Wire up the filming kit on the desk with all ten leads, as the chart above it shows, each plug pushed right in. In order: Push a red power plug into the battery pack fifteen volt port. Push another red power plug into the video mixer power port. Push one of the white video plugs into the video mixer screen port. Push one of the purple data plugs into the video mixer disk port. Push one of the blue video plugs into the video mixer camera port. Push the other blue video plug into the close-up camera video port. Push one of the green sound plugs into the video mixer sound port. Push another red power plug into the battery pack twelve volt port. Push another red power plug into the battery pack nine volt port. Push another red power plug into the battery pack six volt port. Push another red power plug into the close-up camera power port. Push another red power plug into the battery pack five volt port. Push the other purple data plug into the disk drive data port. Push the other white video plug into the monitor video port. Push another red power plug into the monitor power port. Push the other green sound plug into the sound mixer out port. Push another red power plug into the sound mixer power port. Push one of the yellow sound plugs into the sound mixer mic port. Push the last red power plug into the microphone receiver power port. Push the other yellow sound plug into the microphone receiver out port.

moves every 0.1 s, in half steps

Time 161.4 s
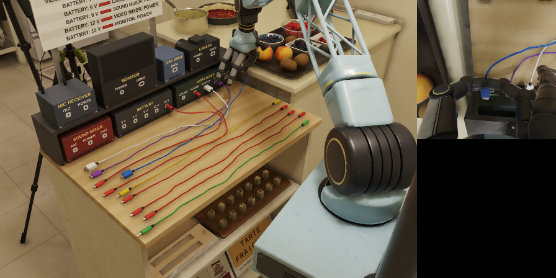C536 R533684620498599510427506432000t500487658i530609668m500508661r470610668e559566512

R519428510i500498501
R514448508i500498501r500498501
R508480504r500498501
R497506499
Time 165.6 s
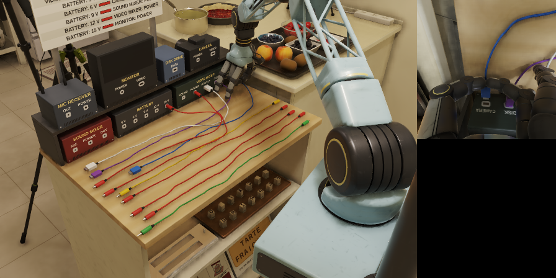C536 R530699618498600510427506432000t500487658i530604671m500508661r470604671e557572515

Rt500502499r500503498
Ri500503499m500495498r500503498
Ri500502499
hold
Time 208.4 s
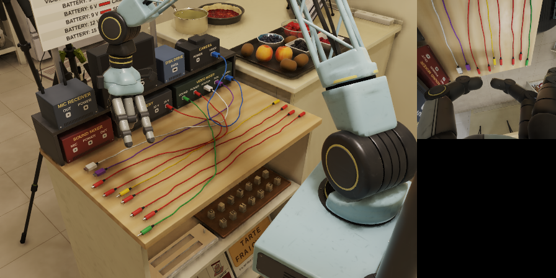C536 R436664483493598483554489417015t500480658i530624658m500518660r470624657e535531474

R465574434501470502500e442534511
R473582456503476501500
R483576476501482502500
R492560490
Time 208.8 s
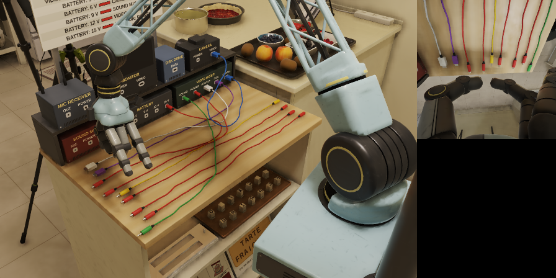C536 R430679473496598482568490428015t500480658i530624658m500518660r470624657e524539477

R495546498500496500500
R497530499
R496518499
R498508501
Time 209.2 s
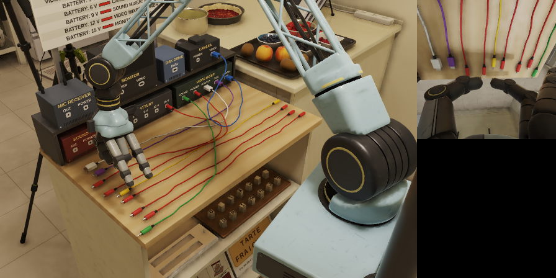C536 R429686473496598482570490429015t500480658i530624658m500518660r470624657e520543479

R500504500
hold
hold
hold
R506512504
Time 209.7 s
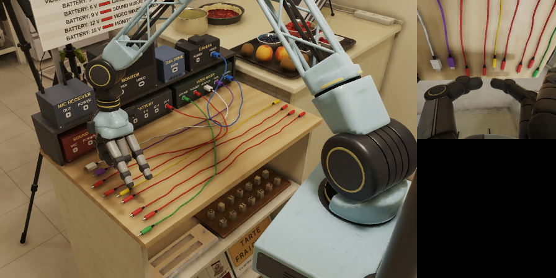C536 R429687473496598482570490429015t500480658i530624658m500518660r470624657e520543479

R512526510
R521552518
R527568520
R523570515
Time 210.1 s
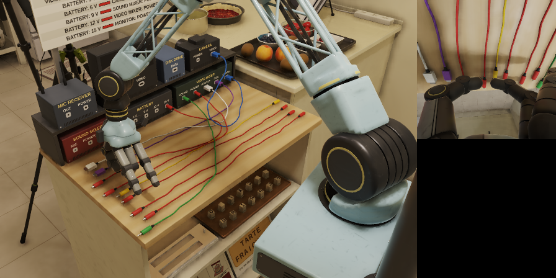C536 R434698476496598482570490429015t500480658i530624658m500518660r470624657e519548483

R514558510
R508546505
R504536505
R503524501
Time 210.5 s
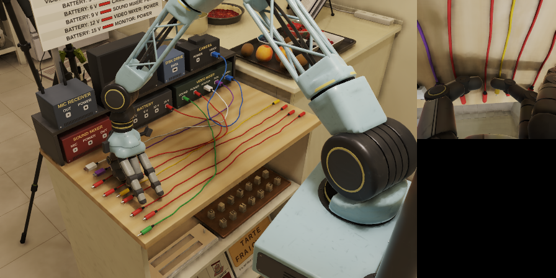C536 R435708477496598482570490429015t500480658i530624658m500518660r470624657e516553487

R501514502
R500506500
R500506500
R502506499
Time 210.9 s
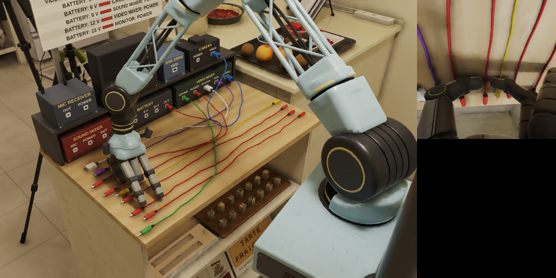C536 R435708477496598483570491429014t500481657i530624658m500518660r470624657e515554487

hold
Rt500499502
Rm500499501
R501506497
R492504490t500498502
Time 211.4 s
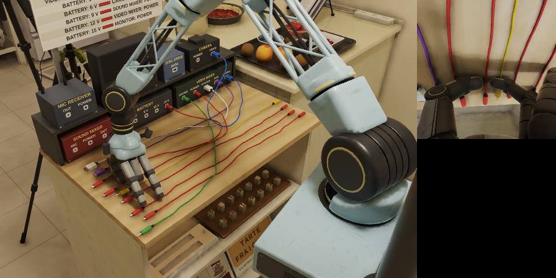C536 R435708477495598483570491429013t500481657i530624658m500517660r470624657e515554487

R483504483
R477504477m500501500
R476504475t500498503
R475504473
